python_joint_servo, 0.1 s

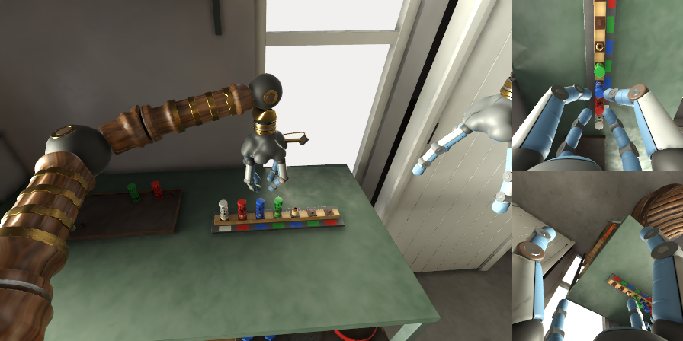R joints 70 104 -75 100 107 -101 -56, 628 -441 313, 0 0 -100, 0 100 0, 195, tips 0 -110 179, 109 0 179, 0 109 179, -109 0 179. L joints 26 90 -81 93 90 -98 121, 707 41 176, 1 -1 -100, -58 -82 0, 40, tips 0 29 179, 30 0 179, 0 -30 179, -29 0 179. Torso joints 258. Base. Camera 124 6 666, 79 8 -61, 10 -99 0
right.servo_j([1.219, 1.819, -1.314, 1.753, 1.865, -1.768, -0.975])
right.gripper.move(0.195)
right.move_thumb(0.000, -0.110, 0.179)
right.move_index(0.109, 0.000, 0.179)
right.move_middle(0.000, 0.109, 0.179)
right.move_ring(-0.109, 0.000, 0.179)
left.servo_j([0.462, 1.578, -1.410, 1.623, 1.578, -1.716, 2.119])
left.gripper.move(0.040)
left.move_thumb(0.000, 0.029, 0.179)
left.move_index(0.030, 0.000, 0.179)
left.move_middle(0.000, -0.030, 0.179)
left.move_ring(-0.029, 0.000, 0.179)
torso.move(0.258)
base.move(0.000, 0.000, 0.000)

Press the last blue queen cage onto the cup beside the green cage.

right.servo_j([1.219, 1.821, -1.312, 1.750, 1.867, -1.770, -0.977])
left.servo_j([0.567, 1.575, -1.409, 1.684, 1.592, -1.724, 2.076])
left.move_thumb(0.000, 0.030, 0.179)
torso.move(0.255)
